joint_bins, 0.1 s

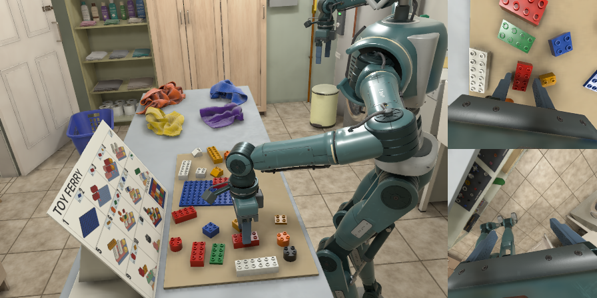R joints -13 117 19 123 -65 80 -142, 346 -333 249, 0 0 -100, 0 -100 0, 110. L joints 99 112 -115 100 -96 74 -152, 233 594 46, 1 -1 -100, 63 -77 2, 45. Torso joints 436. Base. Camera -108 1189 644, 48 -74 -47, -85 -52 -5

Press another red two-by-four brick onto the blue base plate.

128 128 128 128 128 128 128 255 127 127 124 126 128 123 128 103 128 128 128 128
